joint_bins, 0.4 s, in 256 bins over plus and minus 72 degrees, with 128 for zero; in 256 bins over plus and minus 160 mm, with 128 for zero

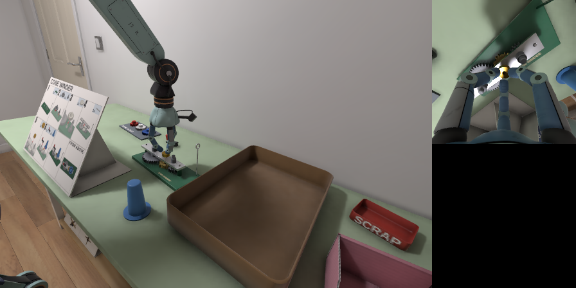R joints 25 38 99 4 38 148, 461 -221 87, 0 0 -100, -100 -8 0, 17, tips 0 -16 147, 14 9 146, -14 8 147. Torso joints 296. Base. Camera -2 -637 403, 81 39 -43, 47 -88 8

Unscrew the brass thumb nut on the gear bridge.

128 130 128 128 126 110 31 128 128 128 128 128 128 128 128 128 128 128 128 128
